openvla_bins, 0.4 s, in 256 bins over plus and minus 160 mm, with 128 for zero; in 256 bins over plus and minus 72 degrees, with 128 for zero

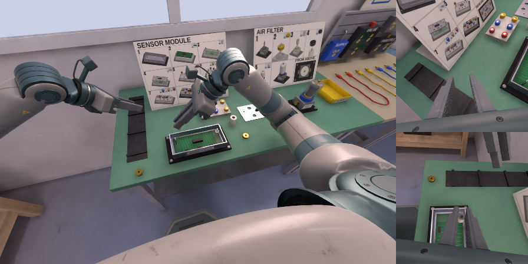R -73 -33 518, -62 51 60, -8 -80 59, 15. L -245 -101 554, 37 1 93, 83 45 -34, 34. Camera 1372, 0 -60 -80

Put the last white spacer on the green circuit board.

119 142 132 128 125 123 0 128 128 128 128 128 128 67
